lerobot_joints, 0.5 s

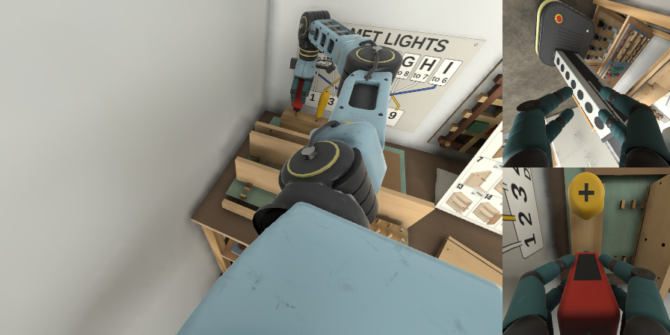R joints 55 97 -58 47 -85 91 37, 247 -760 172, 0 0 -100, -7 100 0, 31, tips 19 -22 129, 19 25 130, -19 26 130, -19 -24 130. L joints 90 129 -129 131 -74 80 -79, 115 301 40, -28 -65 -71, 39 -75 53, 37, tips 19 27 131, 19 -26 131, -19 -27 131, -19 26 131. Torso joints 681. Base. Head -62 50. Camera 87 -70 577, 30 -57 -77, -88 -47 0
{"right_j1.pos": 54.6, "right_j2.pos": 97.4, "right_j3.pos": -58.1, "right_j4.pos": 47.2, "right_j5.pos": -84.8, "right_j6.pos": 90.6, "right_j7.pos": 36.8, "right_grip.pos": 28, "right_thumb_x.pos": 19.2, "right_thumb_y.pos": -22.2, "right_thumb_z.pos": 129.1, "right_index_x.pos": 18.6, "right_index_y.pos": 24.8, "right_index_z.pos": 130.1, "right_middle_x.pos": -18.6, "right_middle_y.pos": 26.3, "right_middle_z.pos": 130.5, "right_ring_x.pos": -18.6, "right_ring_y.pos": -24.4, "right_ring_z.pos": 130.5, "left_j1.pos": 90.2, "left_j2.pos": 128.9, "left_j3.pos": -129.0, "left_j4.pos": 131.1, "left_j5.pos": -73.7, "left_j6.pos": 79.6, "left_j7.pos": -78.8, "left_grip.pos": 33, "left_thumb_x.pos": 18.7, "left_thumb_y.pos": 26.7, "left_thumb_z.pos": 131.4, "left_index_x.pos": 18.6, "left_index_y.pos": -26.2, "left_index_z.pos": 130.8, "left_middle_x.pos": -18.6, "left_middle_y.pos": -26.6, "left_middle_z.pos": 131.0, "left_ring_x.pos": -18.6, "left_ring_y.pos": 26.4, "left_ring_z.pos": 131.0, "t1.pos": 680.8, "forward.pos": 0.0, "left.pos": 0.0, "turn_left.pos": 0.0, "pan.pos": -62.1, "tilt.pos": 50.0}

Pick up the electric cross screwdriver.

{"right_j1.pos": 54.6, "right_j2.pos": 97.5, "right_j3.pos": -58.0, "right_j4.pos": 47.4, "right_j5.pos": -84.9, "right_j6.pos": 90.6, "right_j7.pos": 36.9, "right_grip.pos": 14, "right_thumb_x.pos": 18.2, "right_thumb_y.pos": 4.2, "right_thumb_z.pos": 117.8, "right_index_x.pos": 18.6, "right_index_y.pos": -18.4, "right_index_z.pos": 106.1, "right_middle_x.pos": -18.6, "right_middle_y.pos": -18.7, "right_middle_z.pos": 104.5, "right_ring_x.pos": -18.6, "right_ring_y.pos": 18.7, "right_ring_z.pos": 105.4, "left_j1.pos": 90.2, "left_j2.pos": 128.9, "left_j3.pos": -129.0, "left_j4.pos": 131.1, "left_j5.pos": -73.7, "left_j6.pos": 79.6, "left_j7.pos": -78.9, "left_grip.pos": 33, "left_thumb_x.pos": 18.7, "left_thumb_y.pos": 26.3, "left_thumb_z.pos": 130.6, "left_index_x.pos": 18.6, "left_index_y.pos": -26.2, "left_index_z.pos": 130.7, "left_middle_x.pos": -18.6, "left_middle_y.pos": -26.1, "left_middle_z.pos": 130.7, "left_ring_x.pos": -18.6, "left_ring_y.pos": 25.6, "left_ring_z.pos": 131.1, "t1.pos": 680.9, "forward.pos": -0.1, "left.pos": 0.0, "turn_left.pos": 0.0, "pan.pos": -62.0, "tilt.pos": 50.0}
